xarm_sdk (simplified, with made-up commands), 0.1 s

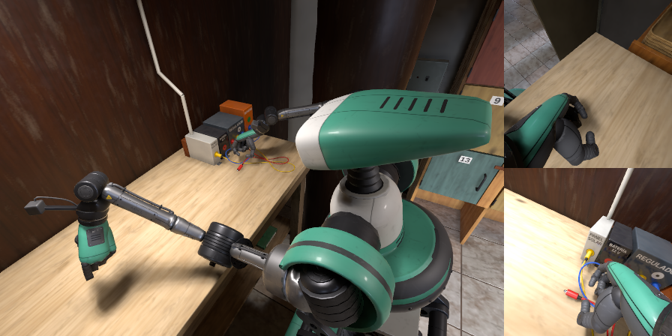R 595 -249 46, -3 32 -95, 100 7 -1, 15, tips 17 26 106, 17 68 108, 6 44 74, -10 40 66, -21 39 59. L 639 407 123, 58 17 -79, 77 -44 47, 15, tips 17 -26 107, 17 -68 108, 6 -43 74, -10 -40 66, -21 -39 60. Base. Camera 48 479 678, 45 -65 -61, -85 -53 -6
right.set_servo_cartesian([595.1, -249.5, 45.6, -179.2, -18.9, 93.6])
right.set_gripper_position(134)
right.move_thumb(17.1, 25.7, 106.5)
right.move_index(17.4, 68.3, 107.8)
right.move_middle(6.4, 43.5, 73.8)
right.move_ring(-9.6, 39.9, 66.0)
right.move_little(-21.5, 39.2, 59.5)
left.set_servo_cartesian([638.6, 406.8, 123.3, 149.6, -22.9, 72.9])
left.set_gripper_position(129)
left.move_thumb(17.0, -26.2, 106.5)
left.move_index(17.4, -68.3, 107.9)
left.move_middle(6.4, -43.2, 74.1)
left.move_ring(-10.0, -40.4, 66.1)
left.move_little(-21.1, -39.1, 59.6)
base.move(0.0, 0.0, 0.0)

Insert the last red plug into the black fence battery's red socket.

right.set_servo_cartesian([593.9, -245.3, 32.1, -179.3, -18.8, 93.6])
right.set_gripper_position(133)
right.move_thumb(16.9, 25.9, 106.9)
right.move_index(17.6, 67.5, 107.8)
right.move_middle(6.4, 44.4, 73.1)
right.move_ring(-9.7, 40.7, 65.8)
right.move_little(-20.9, 39.5, 58.7)
left.set_servo_cartesian([638.4, 406.8, 123.3, 149.6, -22.9, 72.9])
left.set_gripper_position(131)
left.move_thumb(17.1, -26.0, 106.5)
left.move_middle(6.4, -43.2, 74.2)
left.move_ring(-10.1, -40.3, 65.4)
left.move_little(-20.7, -39.1, 59.7)
base.move(-0.1, 0.0, 0.0)
